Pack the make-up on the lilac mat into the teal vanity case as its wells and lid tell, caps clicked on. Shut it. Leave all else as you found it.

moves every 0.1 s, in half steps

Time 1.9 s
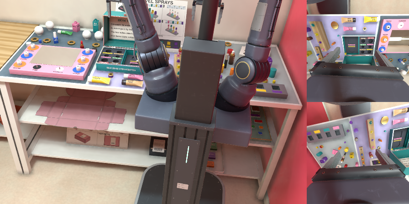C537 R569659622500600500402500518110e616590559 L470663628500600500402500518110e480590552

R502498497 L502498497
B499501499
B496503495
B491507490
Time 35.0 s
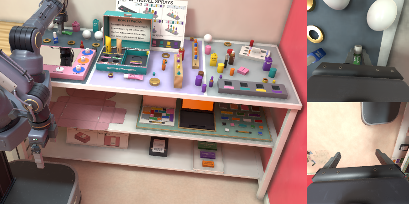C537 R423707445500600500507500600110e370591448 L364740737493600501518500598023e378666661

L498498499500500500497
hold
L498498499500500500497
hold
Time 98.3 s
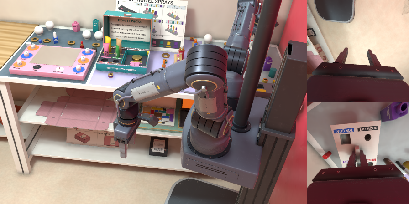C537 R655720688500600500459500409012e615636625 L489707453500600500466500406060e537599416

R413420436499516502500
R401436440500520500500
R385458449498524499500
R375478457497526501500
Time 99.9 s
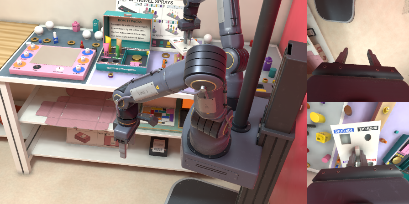C537 R551705654500600500408500462012e577600597 L489707453500600500466500406060e537599416

R370498465500528500500
R372498466502528501500
R372498466502528501500
R374498465499528502500
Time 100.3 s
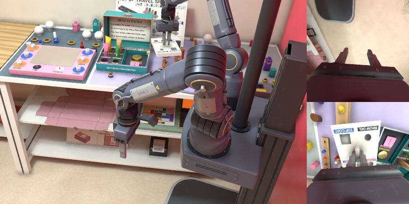C537 R523705647500600500402500482012e563604596 L489707453500600500466500406060e537599416

R374508477499526502500
R375522494500526500500
R386538514502526501500
R404550530501522503500
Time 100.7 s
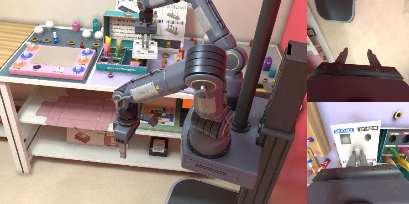C537 R496710645501600500400501501012e545615596 L489707453500600500466500406060e538599416

R437550530501516503500
R465544520
R489526510502504501500
hold
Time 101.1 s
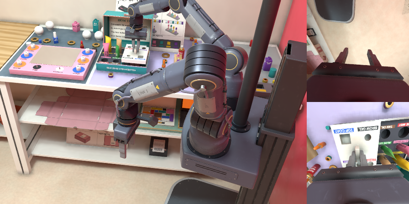C537 R486720650500600500400500509012e537627600 L489707453500600500466500406060e538599416

R504498501500500500500
hold
hold
R502500501
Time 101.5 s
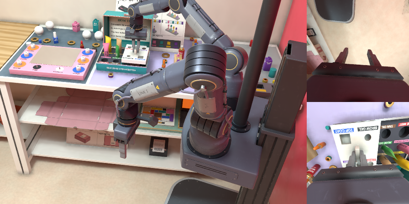C537 R486720650500600500400500509012e537627600 L489707453500600500466500406060e538599416

R502504501
R502508501500498500500
R503510499
R503510499
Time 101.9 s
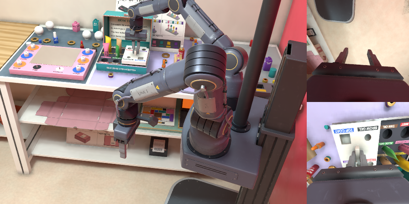C537 R486722650500600500400500508012e536628600 L489707453500600500466500406060e538599416

R503508499
R503508499
R501508498
R501508498
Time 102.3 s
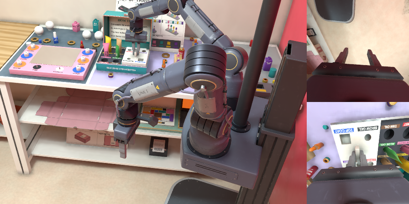C537 R486724650500600500400500508012e536629601 L489707453500600500466500406060e538599416

R500508500
R502508501
R503508499
R501508498
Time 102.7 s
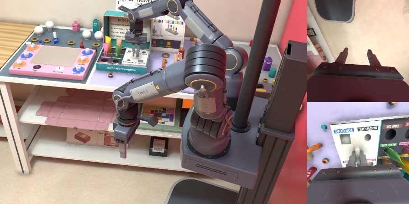C537 R486726650500600500400500508012e535631601 L489707453500600500466500406060e538599416

R501508498
R503506499
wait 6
R503498499
hold
hold
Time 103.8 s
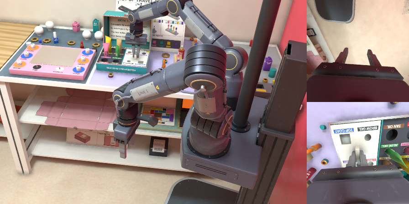C537 R486728650500600500400500508012e535631601 L489707453500600500466500406060e538599416

R503500499500500500519
hold
hold
hold
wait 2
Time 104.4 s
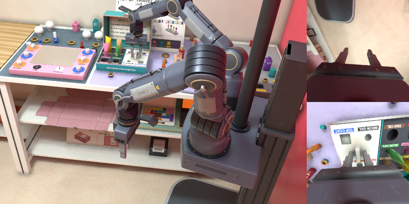C537 R487728650500600500400500508031e535631601 L489707453500600500466500406060e538599416

R501492498
R501478498
R503464499
R507452497
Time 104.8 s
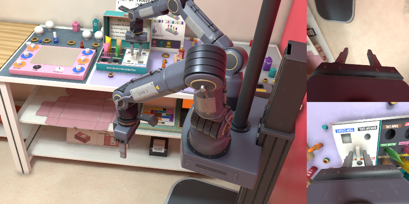C537 R487724650500600500400500508031e536629601 L489707453500600500466500406060e538599416

R520452494503504499500
R556464487510516499500
R590480480516526498500
R615488475517530497500
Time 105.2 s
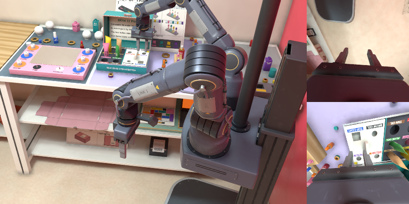C537 R498717648501600507402500519031e542617595 L489707453500600500466500406060e538599416

R620496474518530495500
R616500473516530494500
R596502477513526494500
R564512487508518496500
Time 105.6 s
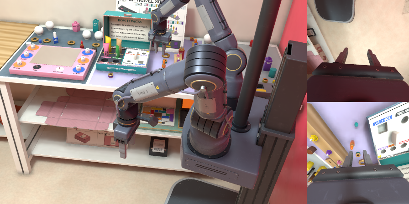C537 R521716642507598517408499539031e550605586 L489707453500600500466500406060e537599416

R533520493504508498500
R513514499
R504504501501500498500
hold
